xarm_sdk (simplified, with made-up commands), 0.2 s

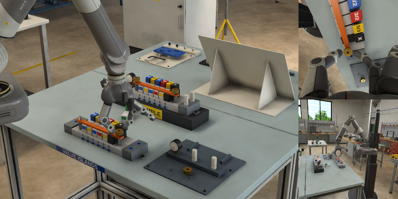R 466 -87 107, 0 -1 -100, 100 9 0, 33, tips 0 -30 176, 30 124 158, 0 27 178, -30 125 157. Base. Camera -143 -1549 938, 41 81 -42, 89 -46 -2
arm.set_servo_cartesian([465.7, -87.4, 107.4, -179.9, 0.3, 94.9])
arm.set_gripper_position(186)
arm.move_thumb(0.0, -29.5, 175.7)
arm.move_index(30.3, 123.7, 157.9)
arm.move_middle(0.0, 27.1, 177.5)
arm.move_ring(-30.3, 124.7, 156.8)
base.move(0.0, 0.0, 0.0)

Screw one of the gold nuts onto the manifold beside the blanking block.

arm.set_servo_cartesian([465.7, -87.2, 100.6, -180.0, -0.2, 123.0])
arm.set_gripper_position(185)
arm.move_thumb(0.0, -29.1, 175.7)
arm.move_index(30.3, 124.5, 157.2)
arm.move_middle(0.0, 27.2, 177.5)
arm.move_ring(-30.3, 124.9, 157.2)
